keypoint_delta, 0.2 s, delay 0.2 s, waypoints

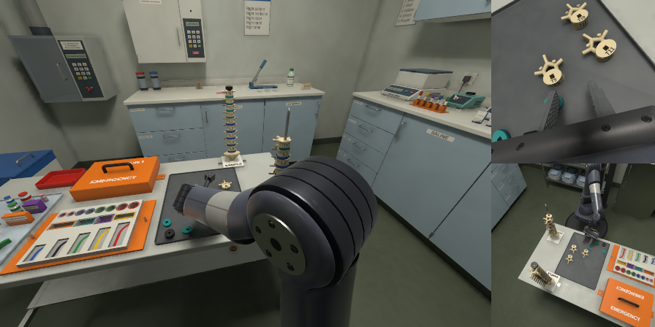R -130 489 483, 1 77 64, 100 -1 -1, 44. Base. Head -12 32. Camera 540, 0 53 85, 100 0 0

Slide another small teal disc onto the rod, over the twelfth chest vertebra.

R461500501519500506517500490 B500500500
